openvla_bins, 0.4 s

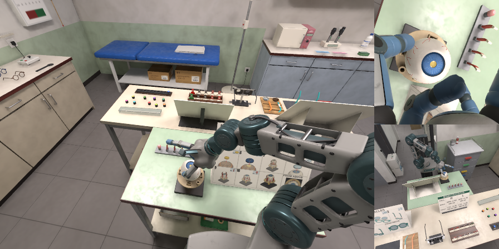R 19 157 648, -39 49 78, 49 -61 63, 89, tips 0 -54 157, 126 0 136, 0 54 158, 24 0 99. Base. Camera 733, 0 -72 -69

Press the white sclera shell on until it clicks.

128 128 128 128 128 128 107 128 139 129 128 128 128 128 120 129 128 128 128 128 128 128
